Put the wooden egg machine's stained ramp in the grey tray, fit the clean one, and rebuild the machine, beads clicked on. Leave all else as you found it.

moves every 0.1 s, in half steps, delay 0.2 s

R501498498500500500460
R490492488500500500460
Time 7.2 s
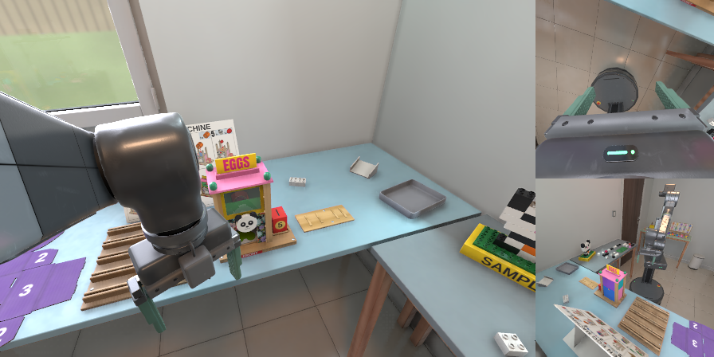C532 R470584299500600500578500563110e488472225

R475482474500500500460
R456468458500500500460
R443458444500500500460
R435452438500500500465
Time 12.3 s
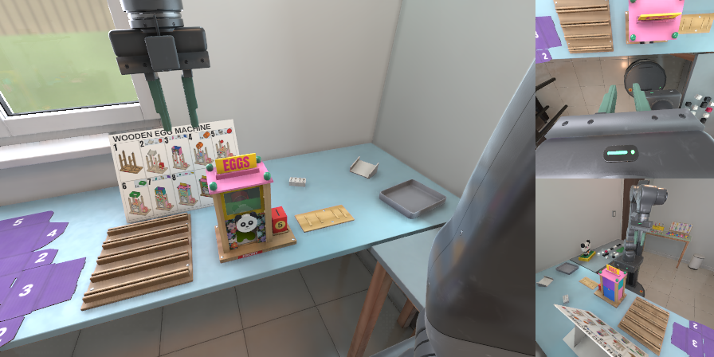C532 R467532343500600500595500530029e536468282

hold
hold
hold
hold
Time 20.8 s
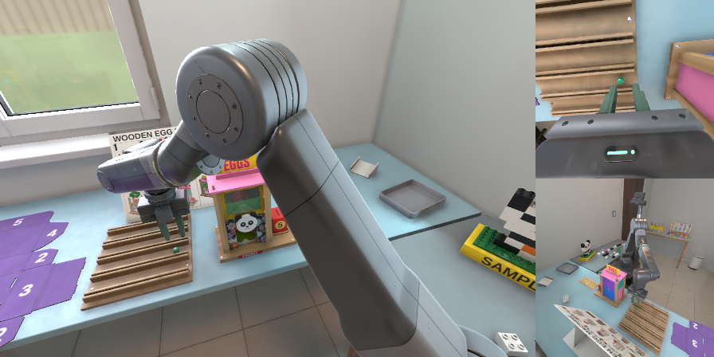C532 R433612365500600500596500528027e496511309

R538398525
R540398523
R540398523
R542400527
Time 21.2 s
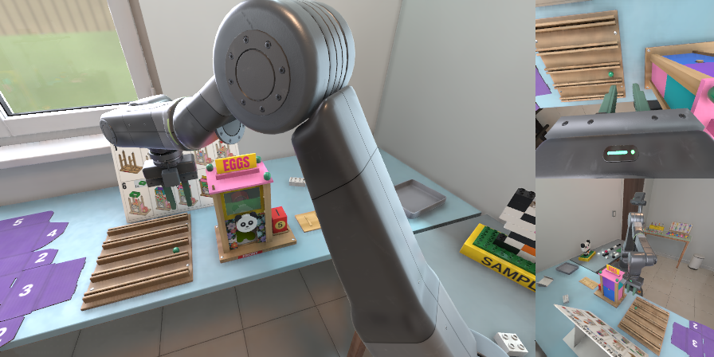C532 R441591371500600500596500528027e505505308

R544408530
R550430532
R552460532
R542500525
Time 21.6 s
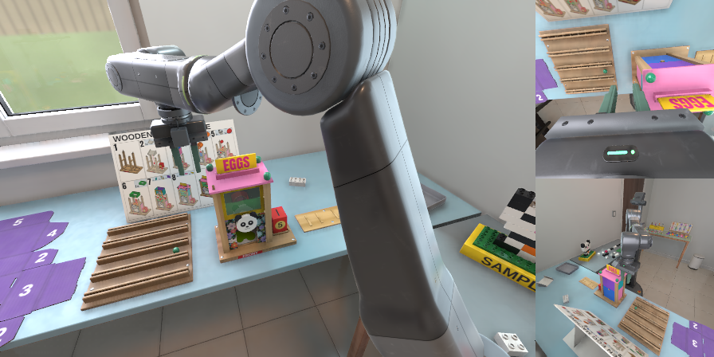C532 R450570377500600500596500528027e512502308

R529534516
R513546507
R506540500
R502522498
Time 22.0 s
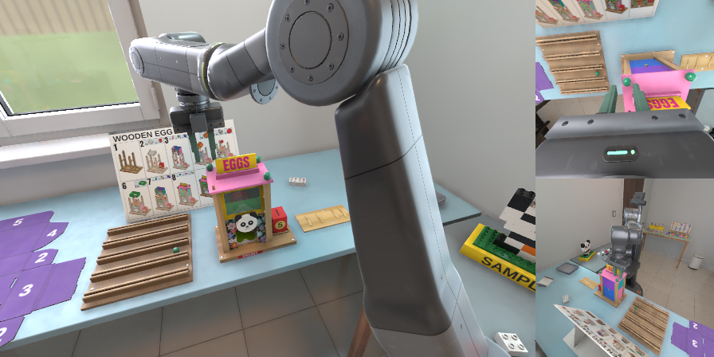C532 R458574382500600499596500528027e514502310

R502506498
hold
R502498498500500500472
hold
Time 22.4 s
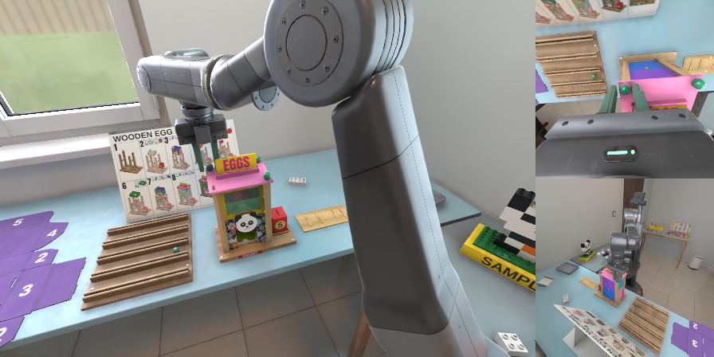C532 R458577382501600500596499528027e513502310

hold
hold
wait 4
R502484498
R498472498
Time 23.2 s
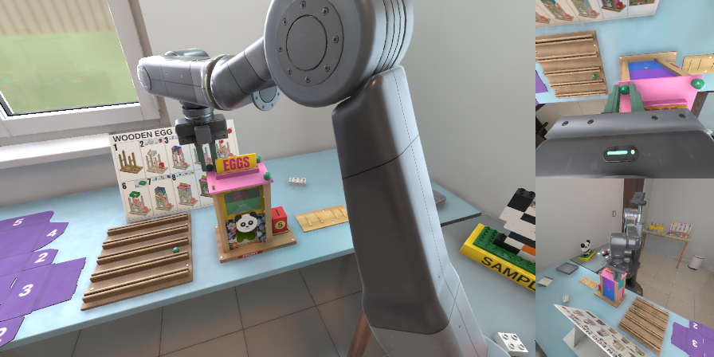C532 R458577382501600499596499528016e513502310

R486460501502500502500
R470476504
R453508508
R439540511
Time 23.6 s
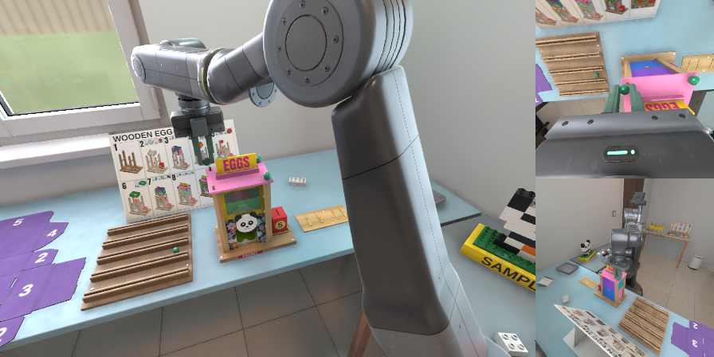C532 R455571383500600500596500528016e512503310

R439568511
R447584510
R453592506
R455594506
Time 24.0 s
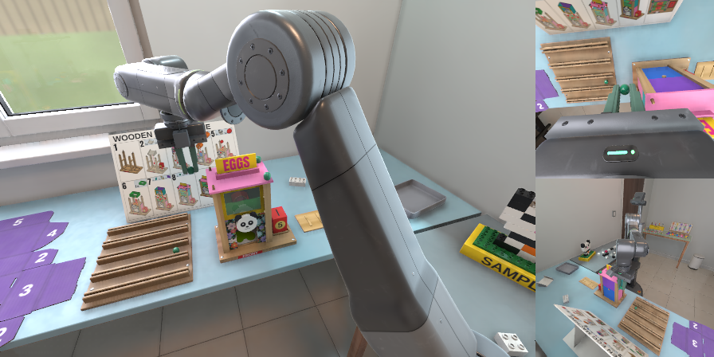C532 R442585385501600500596500528016e501511316

R455596506
R455594508
R455594506
R455592506
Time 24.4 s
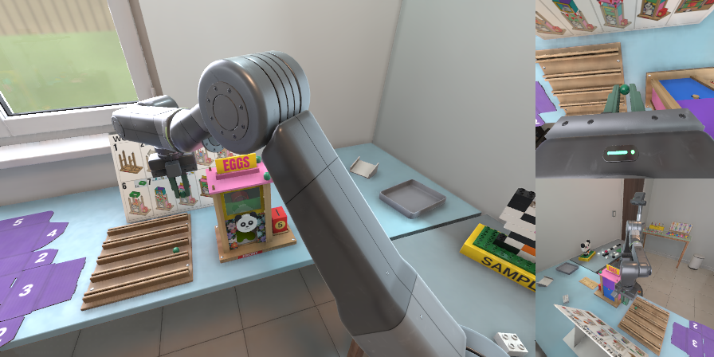C532 R430608387501600500596500528016e491521321

R459588507
R467580505
R482562503
R492542501500500500511
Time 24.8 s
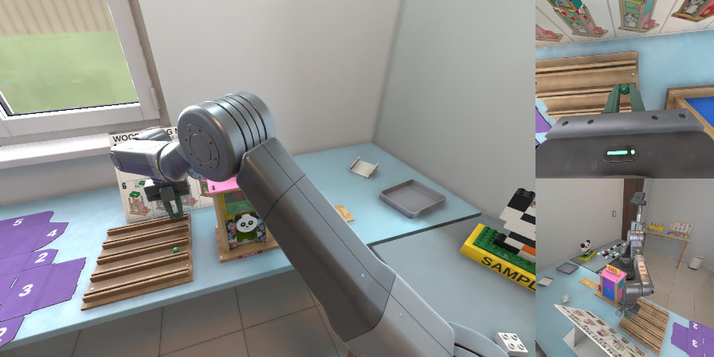C532 R422625389500600500596500528016e482533326

R498518500
hold
hold
hold
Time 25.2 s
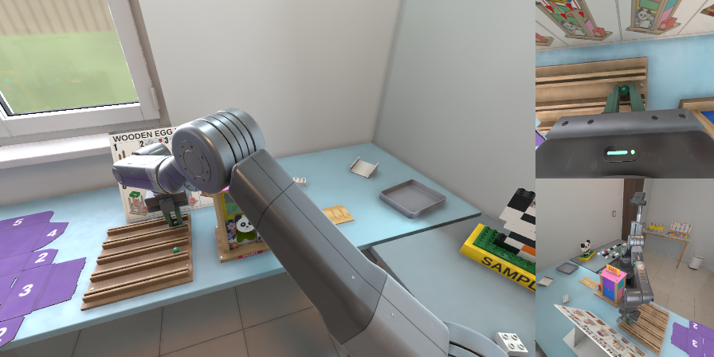C532 R421631389501600500596499528020e480536327

hold
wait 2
R502474498
R502448498
R508420499
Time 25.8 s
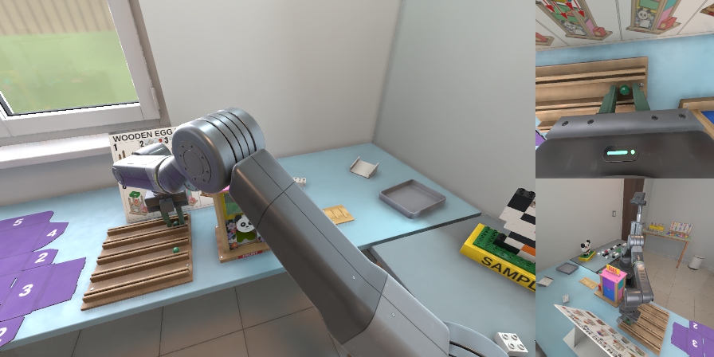C532 R421630389501600500596499528027e480536326

R516406495
R531400492
R545404488
R555408486
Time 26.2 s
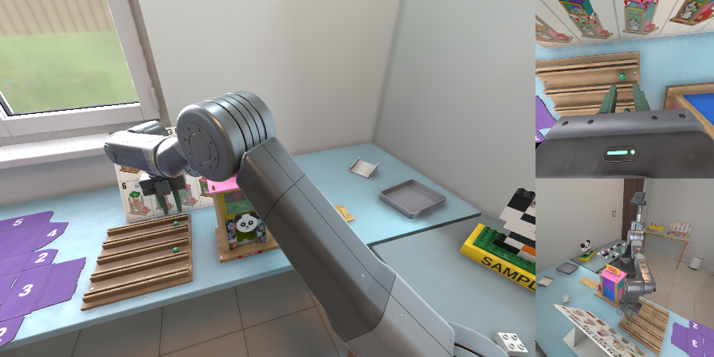C532 R424611388500600500596500528027e486527323

R557410484
R557410484500500500500
R557410484
R557410484
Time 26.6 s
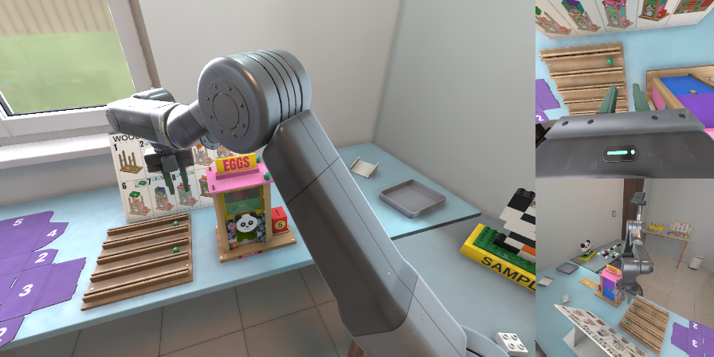C532 R436591385500600500596500528027e497515317

R559412485
R561412485
R564414483
R572426480
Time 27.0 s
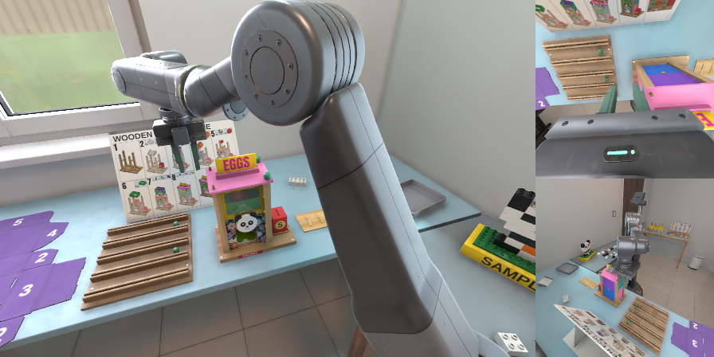C532 R448573382500600500596500528027e508505311

R582440478
R594462475
R600482474
R603498472
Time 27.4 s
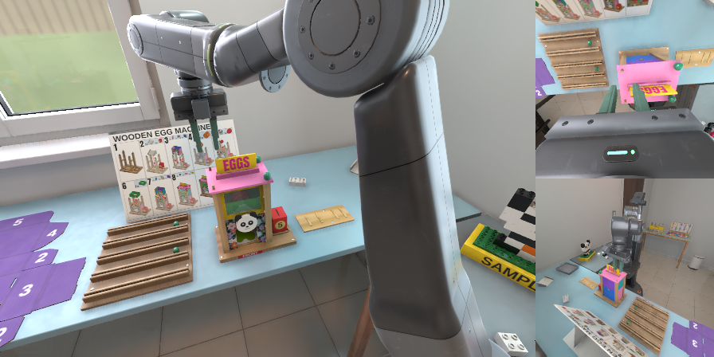C532 R465560377500600500596500528027e521497304

R600512474
R594528475
R584540479
R557552484
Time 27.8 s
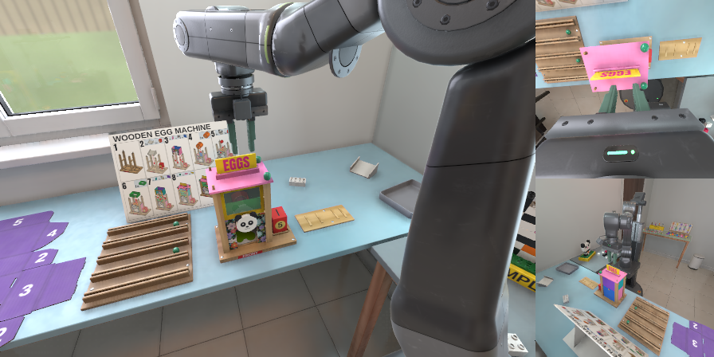C532 R487563372500600500596500528027e535492294

R531560490
R510554497
R502538498
R500518500
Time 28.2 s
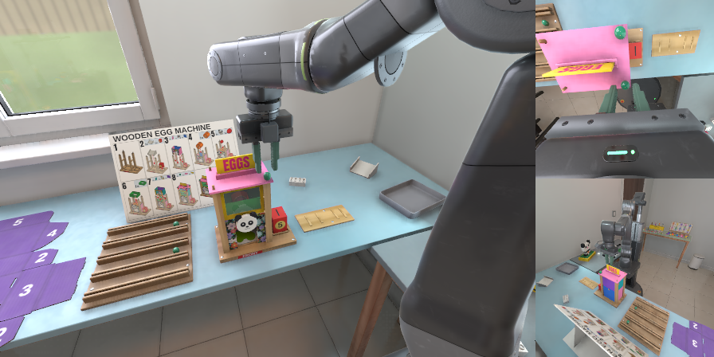C532 R495575370500600500596500528027e538491292

hold
R502498498
R502498498500500500472
hold
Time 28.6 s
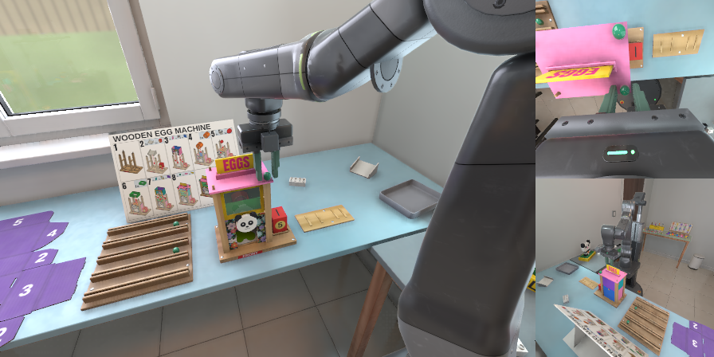C532 R495577370500600500596500528027e538491293

hold
hold
hold
hold
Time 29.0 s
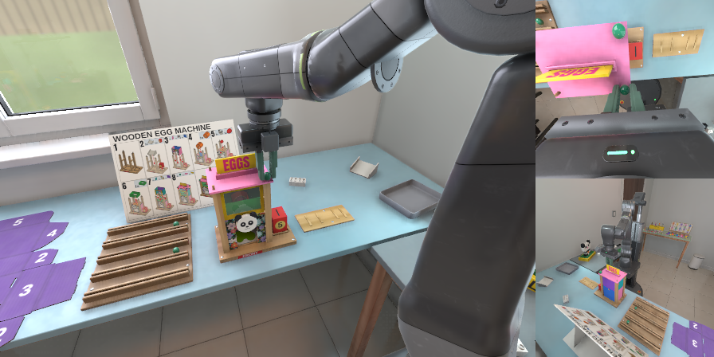C532 R495577370500600500596500528016e538491293

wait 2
R502486498
R500474498
R490466495
R477478490
R449482482
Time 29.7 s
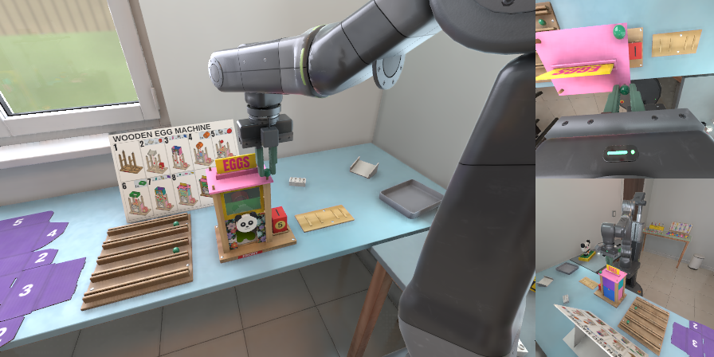C532 R493572369500600500596500528016e538491292

R424484474
R408484469
R404484468
R402494466
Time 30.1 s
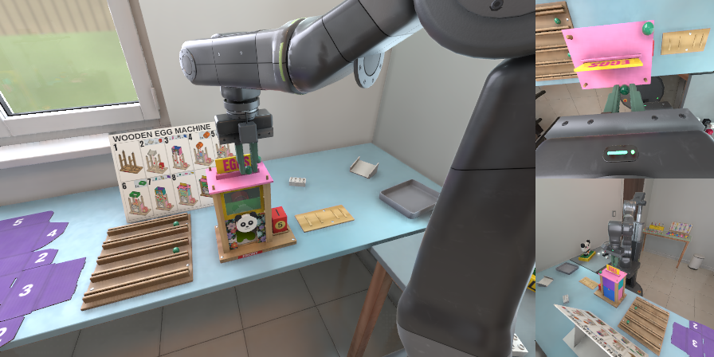C532 R479569365501600500596499528016e533492292

R404508466
R414534471
R428558476
R443578481
